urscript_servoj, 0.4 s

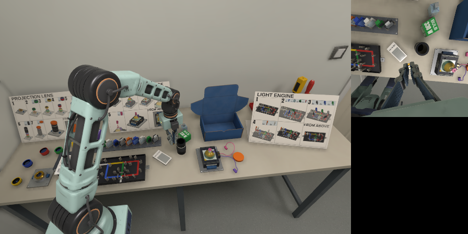R joints 36 29 -2 104 2 48 -59, 418 -288 165, 0 1 -100, 35 -94 -1, 7. Torso joints 440. Base. Camera -202 -294 896, 73 -2 -68, -8 -100 -5
servoj([0.6222, 0.4989, -0.0316, 1.8074, 0.0399, 0.8409, -1.0341])
rq_move(241)
set_torso([0.440])
set_base([0.000, 0.000, 0.0000])

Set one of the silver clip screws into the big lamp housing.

servoj([0.7886, 0.6115, -0.0492, 1.6266, 0.0474, 0.9079, -1.2150])
rq_move(255)
